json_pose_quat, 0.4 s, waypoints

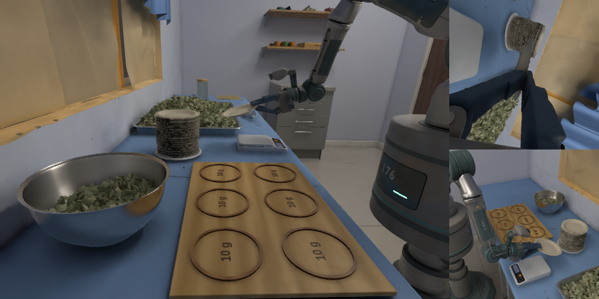R 443 -474 178, 96 6 -26, 26 2 97, 1. Base. Camera 617 531 342, -6 -94 -33, -100 5 3
{"arm": {"position": [0.443, -0.474, 0.178], "rotation": [0.419, 0.543, 0.580, 0.440], "gripper": 0.001}, "base": [0.000, 0.000, 0.000]}

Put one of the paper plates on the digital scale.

{"arm": {"position": [0.356, -0.468, 0.130], "rotation": [0.460, 0.592, 0.523, 0.406]}}
